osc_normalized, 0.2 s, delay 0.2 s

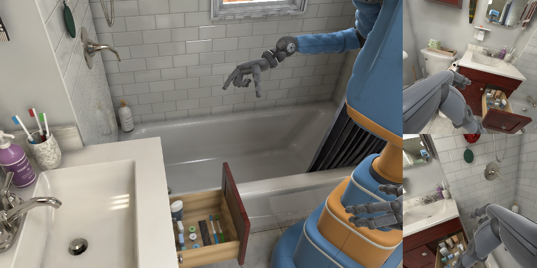R 236 -476 542, 68 33 -66, 43 -90 -2, 71, tips 17 -13 122, 29 105 124, 6 44 75, -13 40 67. L 372 31 542, -9 -73 -68, -100 9 3, 96, tips 17 13 122, 29 -106 124, 6 -107 125, -13 -40 67. Camera 918 95 1070, -51 -58 -63, -75 66 0

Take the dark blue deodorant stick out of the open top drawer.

[0.004, -0.002, -0.106, 0.000, 0.000, 0.000, -0.47, 0.000, 0.000, 0.000, 0.000, 0.000, 0.000, 0.000, 0.000, 0.000, 0.000, 0.000, 0.000, -0.002, 0.002, -0.105, 0.000, 0.000, 0.000, -1.00, 0.000, 0.000, 0.000, 0.000, 0.000, 0.000, 0.000, 0.000, 0.000, 0.000, 0.000, 0.000]
